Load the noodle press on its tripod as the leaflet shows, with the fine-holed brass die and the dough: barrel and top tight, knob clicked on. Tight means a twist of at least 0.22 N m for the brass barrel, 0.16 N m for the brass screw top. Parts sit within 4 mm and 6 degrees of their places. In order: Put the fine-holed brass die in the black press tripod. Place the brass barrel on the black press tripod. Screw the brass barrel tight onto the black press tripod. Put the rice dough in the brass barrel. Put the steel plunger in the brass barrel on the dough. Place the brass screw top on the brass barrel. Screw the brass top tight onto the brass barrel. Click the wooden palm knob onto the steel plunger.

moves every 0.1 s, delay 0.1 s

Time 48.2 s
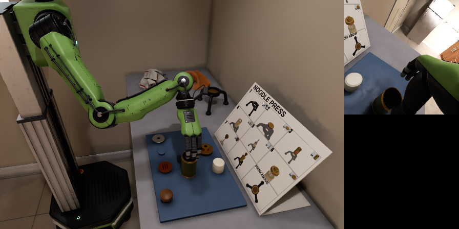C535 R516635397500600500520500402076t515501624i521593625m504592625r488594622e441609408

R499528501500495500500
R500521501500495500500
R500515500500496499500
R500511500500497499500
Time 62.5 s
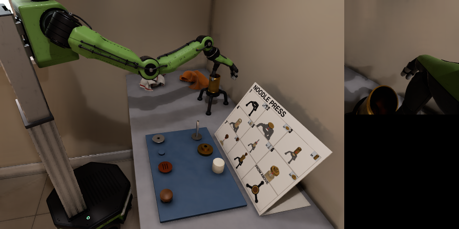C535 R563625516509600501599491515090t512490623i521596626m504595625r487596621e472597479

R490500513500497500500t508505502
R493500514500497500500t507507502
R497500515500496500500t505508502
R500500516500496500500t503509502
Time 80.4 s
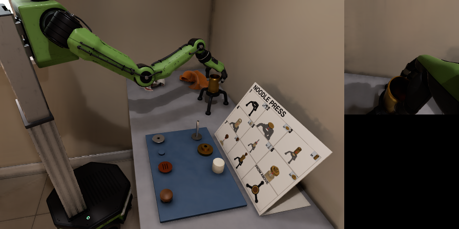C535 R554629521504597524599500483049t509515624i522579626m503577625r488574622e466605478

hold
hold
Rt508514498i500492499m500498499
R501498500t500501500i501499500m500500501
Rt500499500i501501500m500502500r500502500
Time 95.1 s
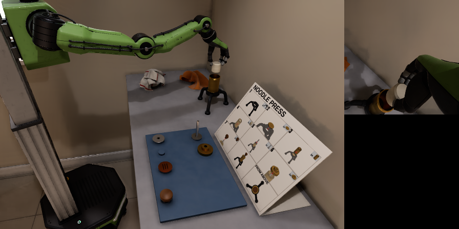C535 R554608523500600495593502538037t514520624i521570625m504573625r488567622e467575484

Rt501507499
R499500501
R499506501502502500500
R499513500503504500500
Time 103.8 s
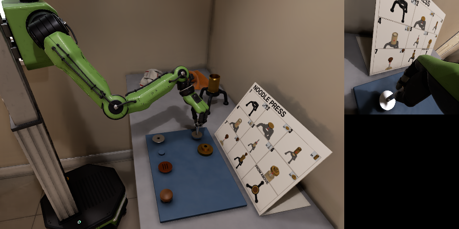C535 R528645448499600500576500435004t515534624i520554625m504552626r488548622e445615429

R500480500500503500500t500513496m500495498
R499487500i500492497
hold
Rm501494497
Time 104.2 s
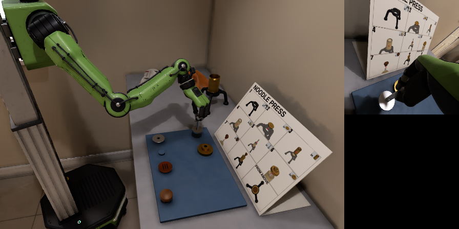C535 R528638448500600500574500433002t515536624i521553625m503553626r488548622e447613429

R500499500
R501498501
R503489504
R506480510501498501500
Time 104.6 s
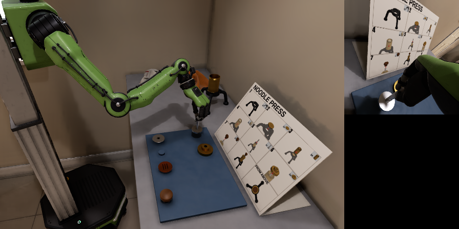C535 R528638448499600500574500433002t515535624i522553625m504553626r488548622e447612429

R512473519502494501500
R518471528503489502500
R522472536503486503500
R524474540503483503500
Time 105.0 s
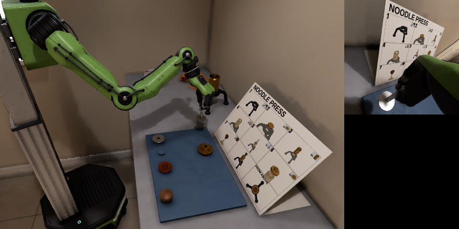C535 R533627457497600503581504441002t515535624i522552625m504553626r488548622e453609436

R522477541503482501500
R520477541502482500500
R519478541502482500500i499494498m501493496
R518478541501482499500
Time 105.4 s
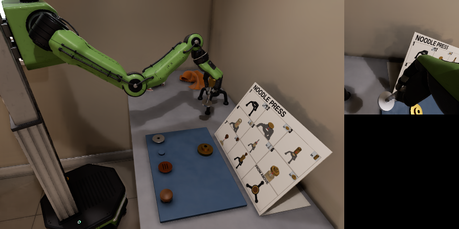C535 R542617474493600505593508464002t515535624i522552625m504553626r488548622e461602451

R516479542501482498500
R514479542500482497500
R513479542500482497500
R511479542499482496500
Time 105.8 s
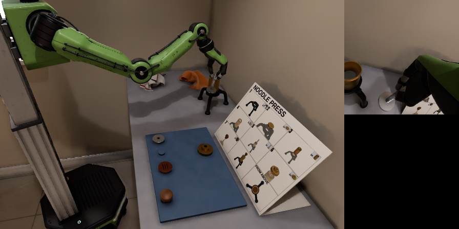C535 R548609491494600504599506490002t515535624i521553625m504553626r488548622e465593463

R510480543499482495500
R508482543499482495500
R507483542498483495500
R505486541498484495500
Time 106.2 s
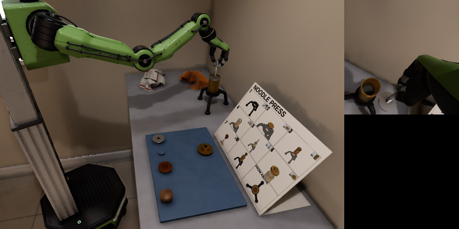C535 R552602509500600501599500516002t515535624i521553625m504553626r488548622e467584474

R503491536498486495500
R502496528499489496500
R501499516499494497500
hold
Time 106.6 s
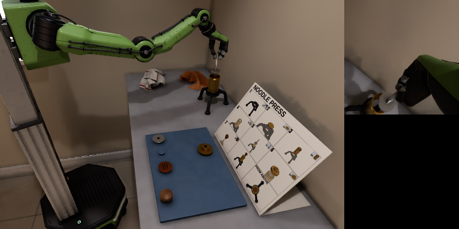C535 R554599522505600499594495534002t515535624i521553625m504553626r488548622e467577482

hold
hold
R500505499503504501500
R501512498504507502500
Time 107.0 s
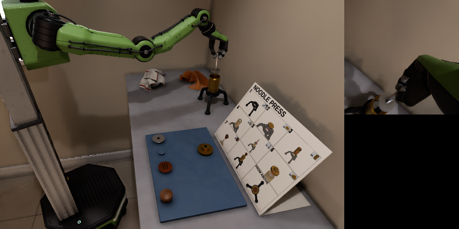C535 R554599523506600499594494534002t515535624i521553625m504553626r488548622e467577483

R501515498503505502500
R500514499501502501500
R499513500
R499511500
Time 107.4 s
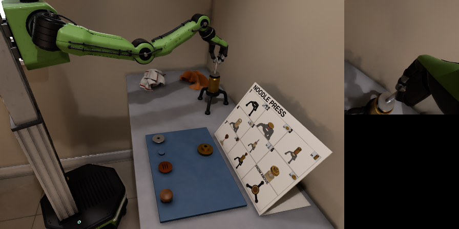C535 R554605522504600502596495528002t515535624i521553625m504553626r488548622e466580482

R499506500
hold
hold
hold
hold
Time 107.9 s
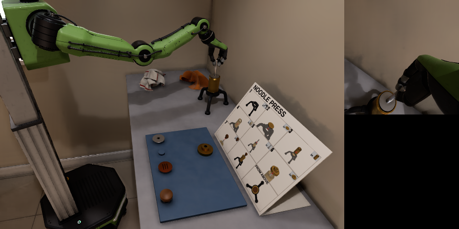C535 R554608522504600502596495528002t515535624i521553625m504553626r488548622e466581482

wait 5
R499506501
R499513500
R499516500
R500513500500501500500
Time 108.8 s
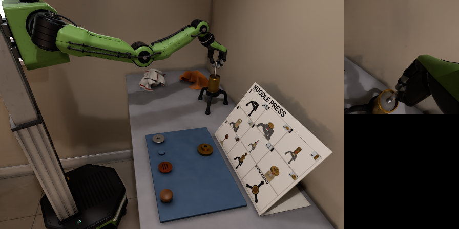C535 R554611522504600502596495528002t515535624i521553625m504553626r488548622e465583482

R500510500
R499507500t502512496m500492496
R499503501500500500500
hold
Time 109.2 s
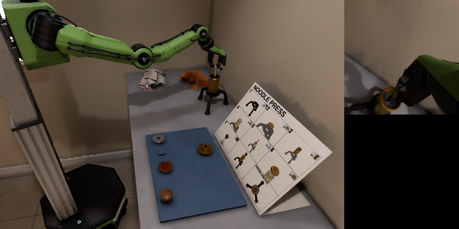C535 R554615522504600503596496528002t515535624i521553625m504552626r488548622e465585481

hold
R500499500
hold
Rt500512496m501494497
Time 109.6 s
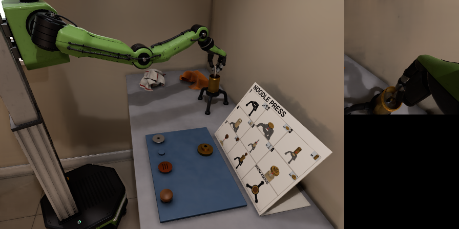C535 R554616522504600503596496528002t516535624i521553625m503551625r488548622e465585481

hold
hold
hold
Rt499508498i499496499m501496498
R499498500t500501500i500499500m500499500
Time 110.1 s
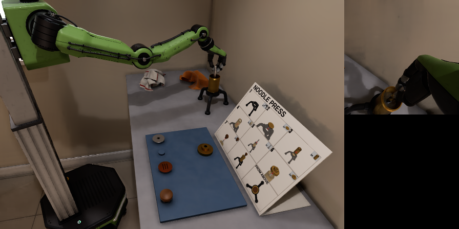C535 R554616522504600503596496528002t516535624i521553625m503551625r488548622e465585481

Rt500499500i500501500m500501500r500501500
R500498500t500498500i500502500m500502500r500503500
R500497500t500497499i500504499m500504499r500505500
R500495500t500494500i500508500m500509500r500509500
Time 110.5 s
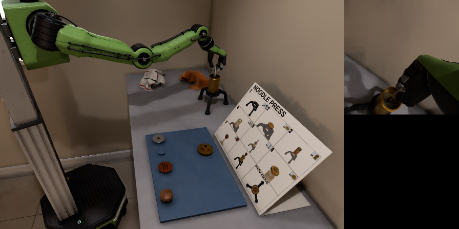C535 R554615522504600503596496528007t516533624i521555626m503554626r488550622e465585481

R499491500t500486500i500516500m500515499r500518500
R500484500t499487500i500516500m500516499r500521500
R500478500499499501500t499493500m501512500r500515500
R500474501498498502500r500508500
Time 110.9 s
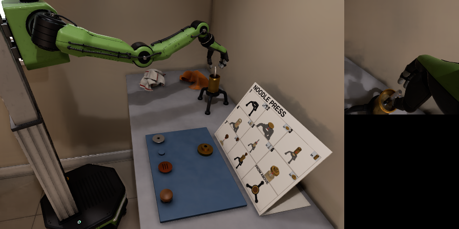C535 R554610522504600503596496528036t515520624i521572625m503570625r488571622e465583482

R500476501498498503500
R500481500498498503500
R500490500
R500496500
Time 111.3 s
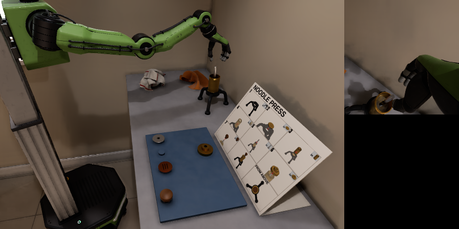C535 R554601522500600500595500531040t515519624i521574625m504574625r488575622e468575483

hold
hold
R500506490501504501500t500495500i500505500m500505500r500505500
R501513480501508503500
R501519469501512505500
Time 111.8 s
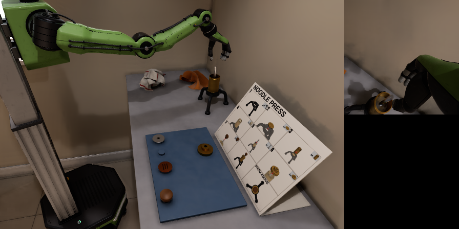C535 R554601521500600500596500529042t515518624i521575625m504576625r488576622e468575483

R501520463502515505500
R499521459502517505500
R497521459501517505500
R495520458501518505500
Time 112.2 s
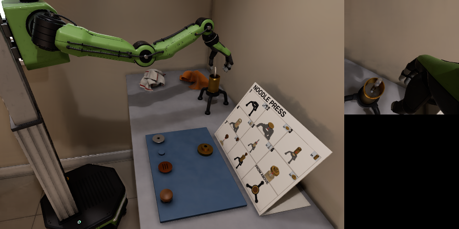C535 R554610507493600503599507509050t515515624i522579625m504579625r488580622e468581475

R495519457500518504500
R494518457500518503500
R493518457500518503500
R491517457499518503500
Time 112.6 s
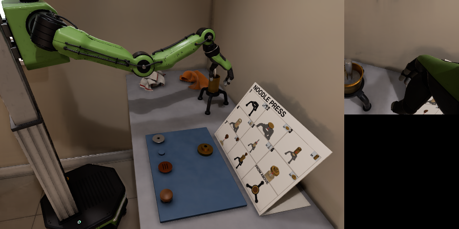C535 R552618489488599507598513483050t515515624i522579625m504579625r488580622e467588465

R490516458499517502500
R490515458498517502500
R489514458498518501500
R488513457498518500500
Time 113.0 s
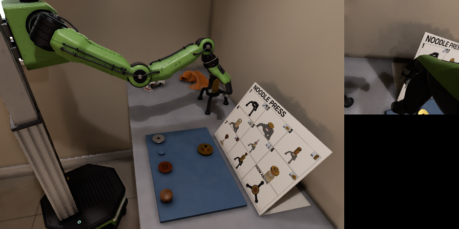C535 R549625472487599509590515459050t515515624i521579625m504579625r488580622e465595455

R486513458497518500500
R486512458497518500500
R485512459497518499500
R485512459496517498500
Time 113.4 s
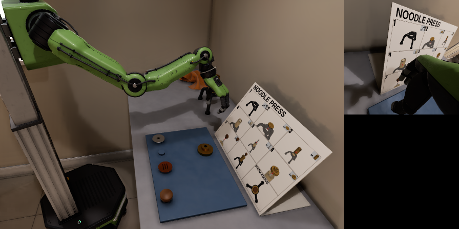C535 R544630454490599508576513436050t515515624i521579625m504579625r488580622e462599444

R484512459495517497500
R483513459495516497500
R484513462495515497500
R487513469496512497500
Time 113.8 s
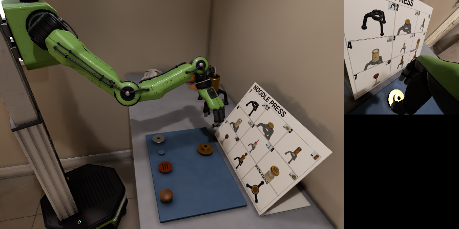C535 R539635437496600504558506419050t515515624i521579625m504579625r488580622e457603433

R490511478497509497500
R494507487
hold
hold
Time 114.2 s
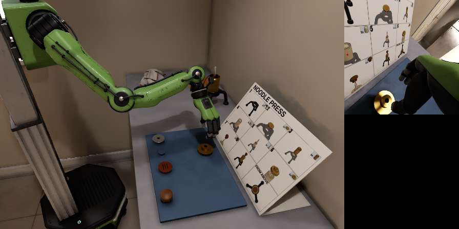C535 R535640427500600500547500412050t515515624i521579625m504579625r488580622e453605426

R499500501500500500500
hold
hold
R500512500500498500500
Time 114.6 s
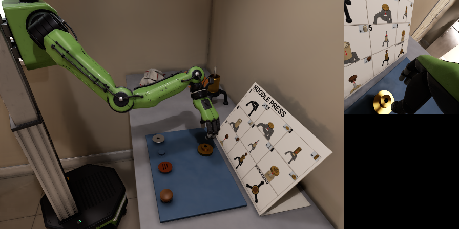C535 R535640427500600500547500412050t515515624i521579625m504579625r488580622e453605426

R501524500500496500500
R500534500500494500500
R500536500500492500500
R499532500500492500500
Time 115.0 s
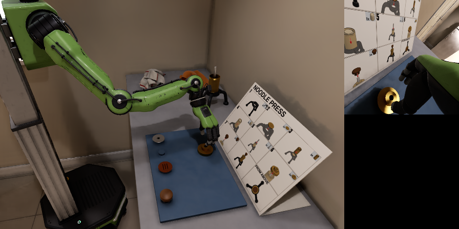C535 R535651427500600500552500415050t515515624i521579625m504579625r488580622e451608426

R499524501500494500500
R500516501500495500500
R500512501500497500500
R500506500
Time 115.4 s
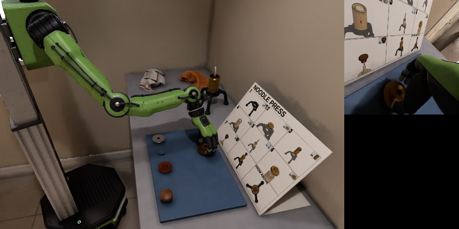C535 R535660427499600500560500420050t515515624i521579625m504579625r488580622e448611426

R500502500
hold
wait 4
R501500500500499500500
hold
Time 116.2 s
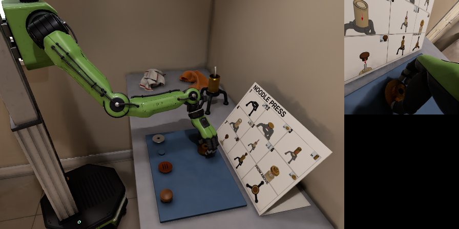C535 R535661427499600500560500420050t515515624i521579625m504579625r488580622e448611426

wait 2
Rt500506500i500495500m500495500r500495500
hold
Rt500506500m500495500r500494500
Rt500504500i500496500m500495500r500494500
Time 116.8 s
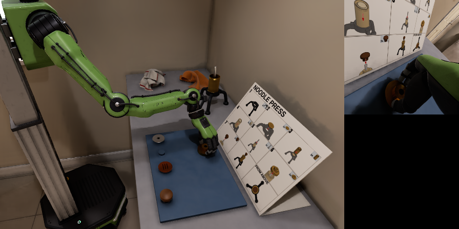C535 R535661427500600500561500420042t515519624i521575625m504575625r488576622e448611427

Rt500504500i500496500m500495500r500494500
Ri500496500m500495500r500494500
Rt500499500i500496500m500495500r500494500
Ri500496500m500495500r500494500
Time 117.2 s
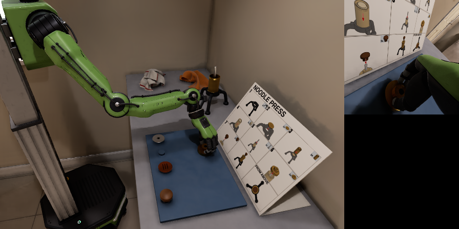C535 R535661427499600500561500420033t515522624i521571625m504569625r488569622e448611427

Ri500496500m500495500r500494499
Ri500496500m500500499r500494499
Ri500496500r500494500
Rt500502500i500501500m500499500r500498500
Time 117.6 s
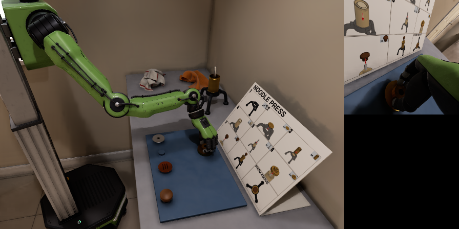C535 R535661427499600500561500420030t515521624i521566625m504566626r488561621e448611427

Rt500507499i499498499m500497500r500501500
Rt501511498i499496499m500496499
R500498500500501500500m500496499
R500494500500502500500i500494499m500495499
R500488500500503500500r500499500
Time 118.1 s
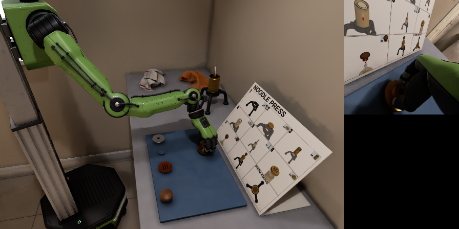C535 R535661427499600500560500420028t515523624i521565625m504566625r488560621e448611427

R500483501500504499500t500510498m500495498
R500481501500505499500
R500479500500505500500
R500483500t500511498
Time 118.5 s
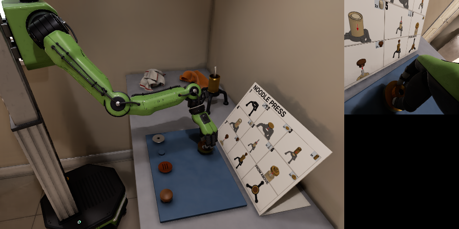C535 R535655427500600500556500417027t515523624i521565625m504565626r488559621e449610426

R500491500500502500500t501512498i500494498m500495498
R499498500t501513497i500493498m500494498
hold
hold
